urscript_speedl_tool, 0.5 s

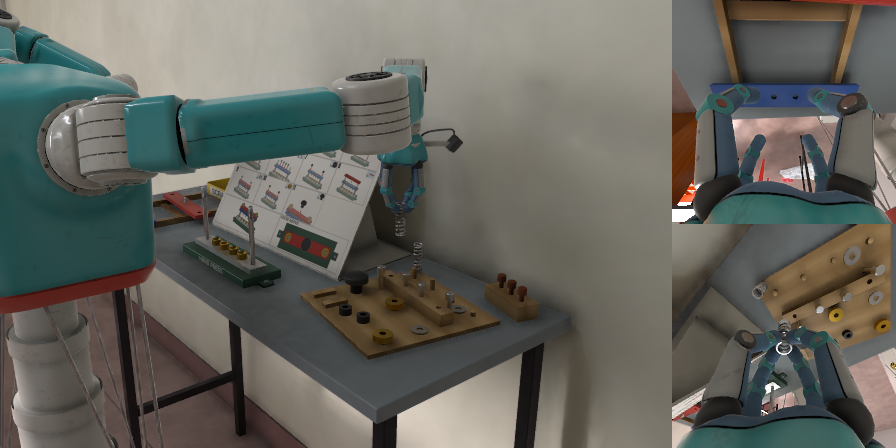R 110 353 1144, 0 100 1, -71 1 -70, 13, tips 0 -13 123, 13 0 123, 0 13 123, -13 0 123. L -479 420 1526, 0 100 0, 99 0 -17, 70, tips 0 42 123, 42 0 123, 0 -42 123, -41 0 123. Base. Camera 506, 0 32 95, 100 1 0

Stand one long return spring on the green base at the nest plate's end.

speedl(in_tool([-0.212, 0.074, -0.047, 0.00, 0.00, -0.35]), a=5) # right
rq_move(255) # right
set_thumb([0.000, 0.000, 0.000]) # right
set_index([0.000, 0.000, 0.000]) # right
set_middle([0.000, 0.000, 0.000]) # right
set_ring([0.000, 0.000, 0.000]) # right
speedl(in_tool([0.000, 0.000, 0.000, 0.00, 0.00, 0.00]), a=5) # left
rq_move(112) # left
set_thumb([0.000, 0.000, 0.000]) # left
set_index([0.000, 0.000, 0.000]) # left
set_middle([0.000, 0.000, 0.000]) # left
set_ring([0.000, 0.000, 0.000]) # left
set_base([0.000, 0.000, 0.000])
